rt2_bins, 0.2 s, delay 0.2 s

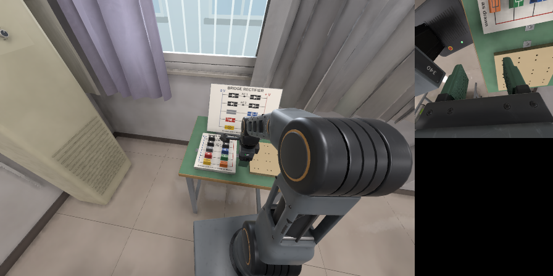R 388 -39 986, 1 1 -100, 96 -27 1, 60. Base. Camera 19 158 1529, 68 -7 -73, -10 -99 0

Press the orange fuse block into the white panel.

0 128 128 129 128 128 128 92 128 128 128
